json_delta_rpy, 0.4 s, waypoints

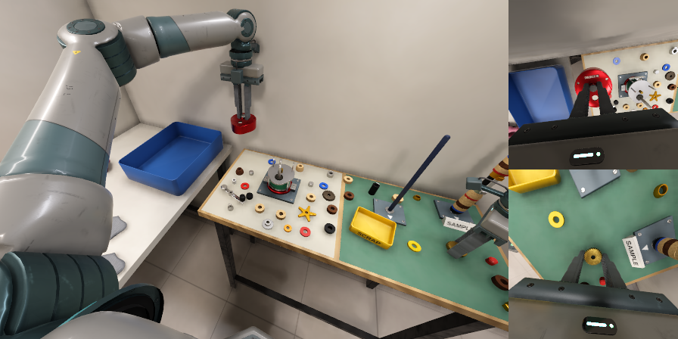R 606 -362 794, 0 0 -100, 87 -50 0, 42. L 694 356 993, 0 0 -100, 8 -100 0, 19. Base. Camera 131 37 1319, 66 33 -68, 44 -90 0

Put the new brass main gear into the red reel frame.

{"right": {"position": {"x": -0.4, "y": -0.1, "z": 23.9}, "rotation": {"roll": 0.0, "pitch": -0.1, "yaw": 0.0}, "grip": 0.25}, "left": {"position": {"x": -0.1, "y": 0.0, "z": 0.2}, "grip": 0.00}, "base": {"forward": 0.0, "left": -0.1, "turn_left": 0.0}}
